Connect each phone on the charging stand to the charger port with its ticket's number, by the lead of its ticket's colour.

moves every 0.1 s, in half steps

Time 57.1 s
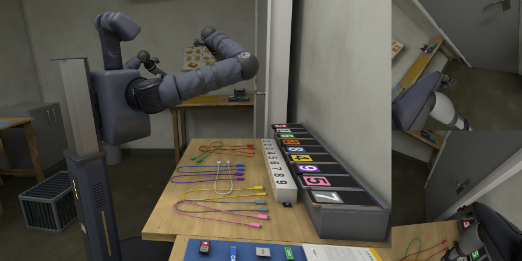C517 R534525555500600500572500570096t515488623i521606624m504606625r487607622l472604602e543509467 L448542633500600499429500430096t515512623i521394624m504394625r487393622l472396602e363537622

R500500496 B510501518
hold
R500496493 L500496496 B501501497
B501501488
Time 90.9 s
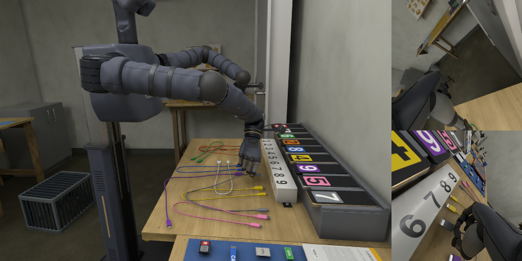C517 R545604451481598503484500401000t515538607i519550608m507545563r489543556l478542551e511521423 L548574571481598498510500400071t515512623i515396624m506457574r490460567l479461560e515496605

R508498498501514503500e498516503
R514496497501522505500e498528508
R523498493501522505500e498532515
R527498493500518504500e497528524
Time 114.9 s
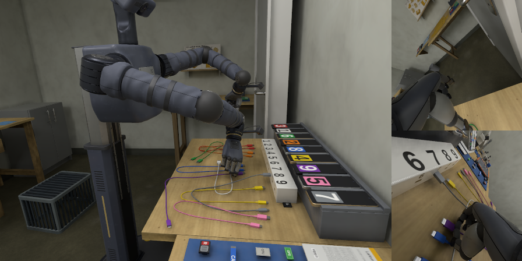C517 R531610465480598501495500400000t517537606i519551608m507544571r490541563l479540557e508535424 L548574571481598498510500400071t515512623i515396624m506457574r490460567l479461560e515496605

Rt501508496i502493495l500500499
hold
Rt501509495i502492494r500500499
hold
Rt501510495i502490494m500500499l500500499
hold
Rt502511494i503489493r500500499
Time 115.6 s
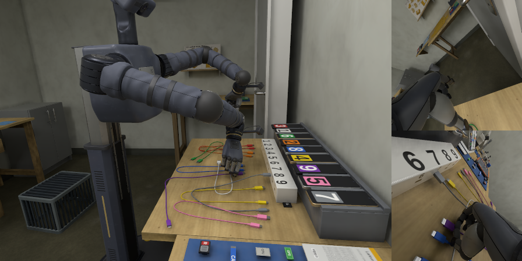C517 R531610465480598501495500400000t517538606i519551608m507544569r490541562l478540556e508535424 L548574571481598498510500400071t515512623i515396624m506457574r490460567l479461560e515496605

Rt502512493i503489492m499500499
R500492500
R500474500t502513492i503488491m500500499r499500499l501501499
R502456489e509460485
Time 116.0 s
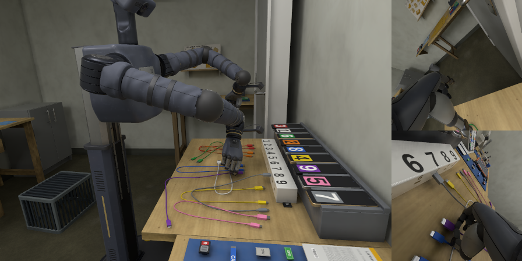C517 R531609465480598501495500400000t517538606i519551608m506544568r490541561l478540555e508533424 L548574571481598498510500400071t515512623i515396624m506457574r490460567l479461560e515496605

R504444470498502499500t502515491i503487490m500500499e514430476
R508450444498506499500e509418458
R512472418500508500500i503485489m500500499r500501499l500500499e497434442
R515492397502508501500t502516490e487456432
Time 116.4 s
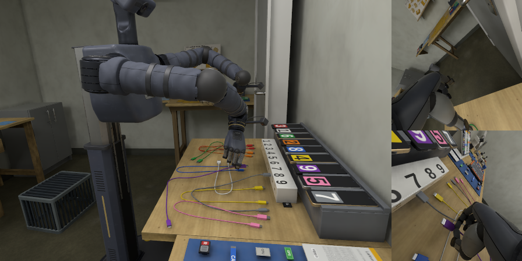C517 R533598453481598501492500400000t517538606i519551608m506544567r490541560l479541554e509519415 L548574571481598498510500400071t515512623i515396624m506457574r490460567l479461560e515496605

R517500386502508501500t502517490i503484488e478476424
R520504393499506502500t503517489
R523514411499506502500t503518489i504483487m500500499r500500499
R525524438
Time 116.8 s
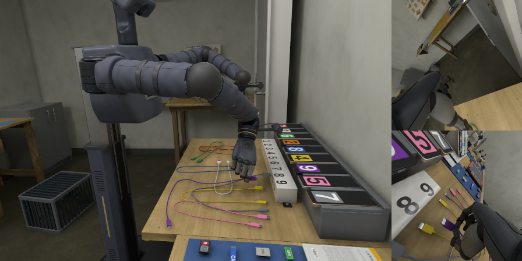C517 R537599431481598503486500401000t517538607i519551608m507544567r490542559l478541554e505515401 L548574571481598498510500400071t515512623i515396624m506457574r490460567l479461560e515496605

R524530468498504499500t503519488i504482486
R521528489t503520487i504482485
hold
Rt503521486i504481484m500500499l500500499
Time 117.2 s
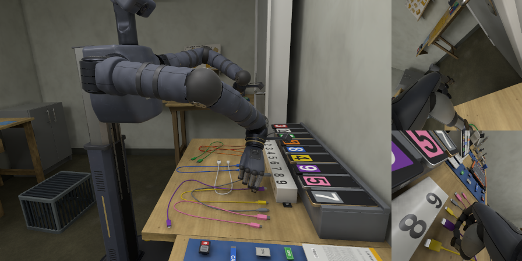C517 R541605427481598502485499401000t517538607i519551609m507544566r490542559l478541554e505519402 L548574571481598498510500400071t515512623i515396624m506457574r490460567l479461560e515496605

hold
Rt504522485i505480483r500501499
R503500499502504501500
R509498496502514504500t504523484i505479482
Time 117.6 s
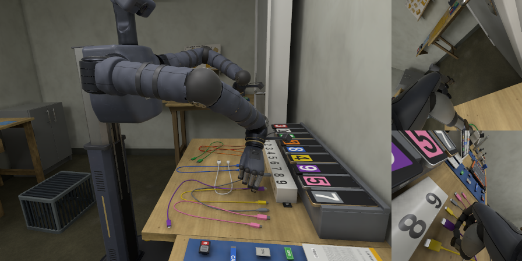C517 R541604426481598503483500401000t517538607i519551609m507544565r490542558l478541553e505519402 L548574571481598498510500400071t515512623i515396624m506457574r490460567l479461560e515496605

R516496496501518505500
R524496496500516504500t504524483i506478481m500501499r500500499l501501499
R525498497500512504500
R519498495t504525481i506477479
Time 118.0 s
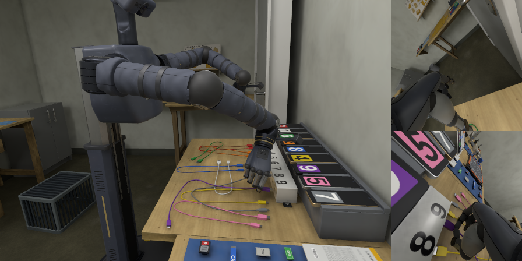C517 R545604426478597506473500404000t517538607i519551609m507545564r490542557l478541552e506521406 L548574571481598498510500400071t515512623i515396624m506457574r490460567l479461560e515496605

R514500497
R511500497
R513500498t505526479i507476477m500500499
R513500498499500497500
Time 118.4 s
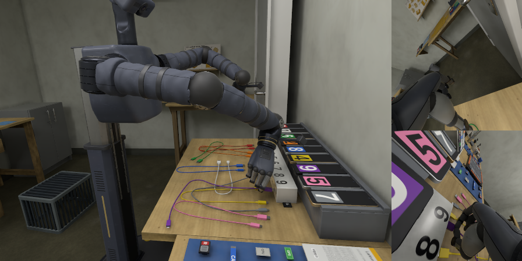C517 R547604425477597506471499404000t517539607i519552609m507545564r490542557l479542552e507521408 L547573571481598498510500400071t515512623i515396624m506457574r490460567l479461560e515496605

Rt505527478i507475475r500501499l500500499
hold
hold
R500498500
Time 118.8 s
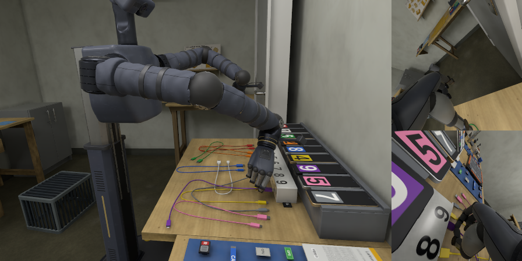C517 R547604425477597506471499404000t517540607i519552609m507545563r490543556l478542551e506521407 L547574571481598498510500400071t515512623i515396624m506457574r490460567l479461560e515496605

R493498500
R492498502
R496496502t505523481i506476479m500500499r500500499
R502496501t504520485i505479483m500501498r499501498l500501499
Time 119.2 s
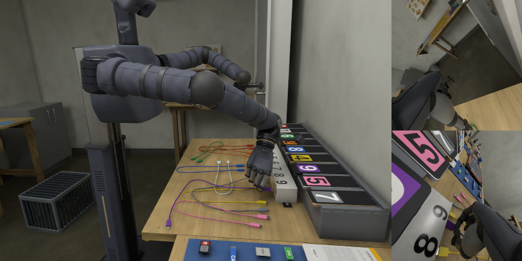C517 R546603426478597506471499404000t517540607i519552609m507545563r490543556l478542551e506520406 L548574571481598498510500400071t515512623i515396624m506457574r490460567l479461560e515496605

R507498500t503516489i504483487m500501498
R513500498t502514491i503485489
R513500498
R508500498t503515490i504484488m500499501r500499501l500500501
